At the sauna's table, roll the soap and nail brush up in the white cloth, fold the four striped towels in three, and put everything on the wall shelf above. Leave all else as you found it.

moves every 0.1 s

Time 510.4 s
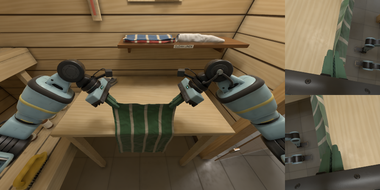C542 R527589322445584500499500600002e606579275 L468589322554584500500501400002e390582277 E500542

hold
hold
hold
hold
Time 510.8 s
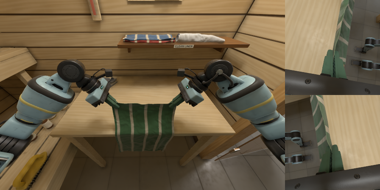C542 R527589322445584500499500600002e606579275 L468589322554584500500500400002e390582277 E500542

hold
hold
R500499505 L500498505
R500497510 L500497510
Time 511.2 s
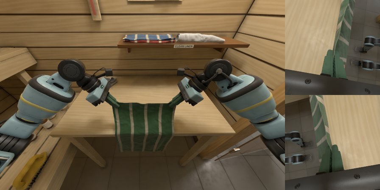C542 R527588324445584500499500600002e606579276 L468588323554584500500500400002e390581277 E500542

R500495517 L500495516
R500493521 L500493521
R500492523 L500492523
R500492523 L500492523
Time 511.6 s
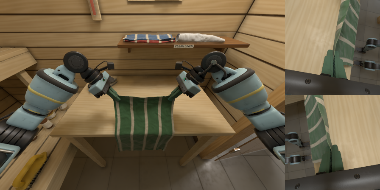C542 R527585333446584500499500600002e602576280 L468585332554584500500500400002e394578281 E500542

R500491523 L500492523500499499500
R499491522 L500491523
R499492523502500500500 L499491523502500500500
R500491523504500500500 L500491523504500500500
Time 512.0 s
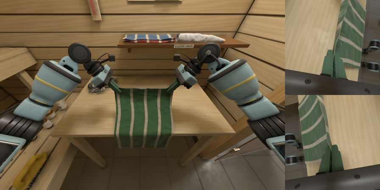C542 R527582343446584501499498600002e596571285 L468582342554584502500502400002e399573285 E500542

R500490523505500500500 L500491523505500500500
R500490523505500500500 L500490523505500500500
R500490523505500500500 L500490523505499500500
R500490523505501500500 L500490523506499500500
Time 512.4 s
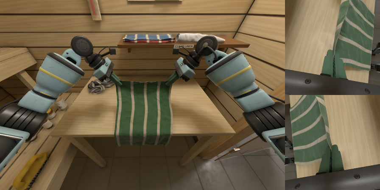C542 R527577353446584507499491600002e592566288 L468578352555583508501509400002e403568289 E500542

R500490523506501500500 L499489523506500500500
R500490522506500500500 L500488522505500500500
R500491518505500500500 L500491519504500500500
R500493513503500500500 L500494513504500500500
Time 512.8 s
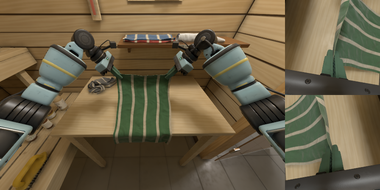C542 R527573361446583513499484599002e588562291 L468573361555583513500516401002e408563291 E500542

R500497507 L500496507
hold
hold
hold
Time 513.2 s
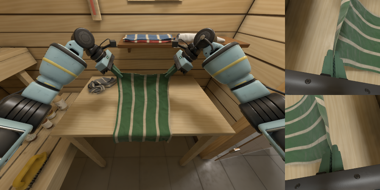C542 R527573362446583514499483599002e586560292 L468573362555582515500517402002e408562292 E500542

hold
hold
hold
hold
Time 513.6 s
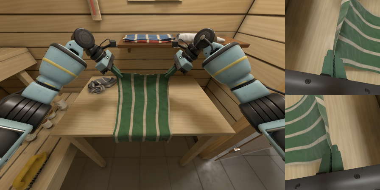C542 R527573362446583514499483599002e586560291 L468573362555582515500517402002e408562292 E500542

hold
hold
hold
hold
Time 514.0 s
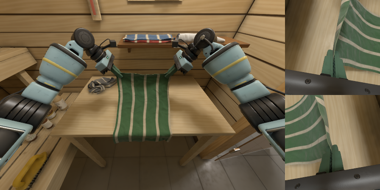C542 R527573362446583514499483599002e586560291 L468573362555582515500517402002e408562292 E500542

hold
hold
hold
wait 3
R499505502502500500500 L499505502501500500500
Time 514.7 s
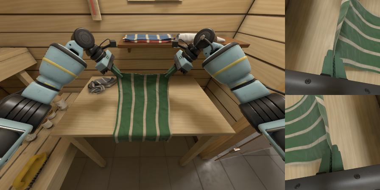C542 R527573362446583514499483599002e587560291 L468573362555582515500517402002e408562292 E500542

R498511504503500500500 L498511505503500500500
R497518507505500500500 L497518507504499500500
R497521508506500500500 L497522507505499500500
R498524506506500501500 L498524506507500500500
